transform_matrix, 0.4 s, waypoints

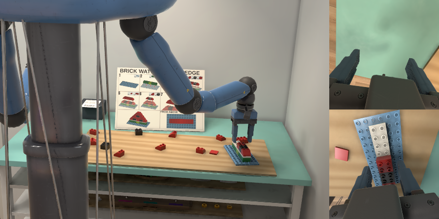R 417 -643 83, 0 0 -100, 9 -100 0, 53. L 508 194 112, 0 0 -100, 0 -100 0, 94. Base. Camera -1308 -228 767, 95 -5 -31, -4 -100 4
right matrix: 0.996 0.086 -0.002 0.417 0.086 -0.996 -0.003 -0.643 -0.002 0.003 -1.000 0.083; gripper: 0.053
left matrix: 1.000 0.000 0.000 0.508 0.000 -1.000 0.000 0.194 0.000 0.000 -1.000 0.112; gripper: 0.094
base: 0.000 0.000 0.000

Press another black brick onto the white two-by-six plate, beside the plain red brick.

right matrix: 0.995 0.101 0.001 0.489 0.101 -0.995 0.004 -0.506 0.002 -0.003 -1.000 0.098
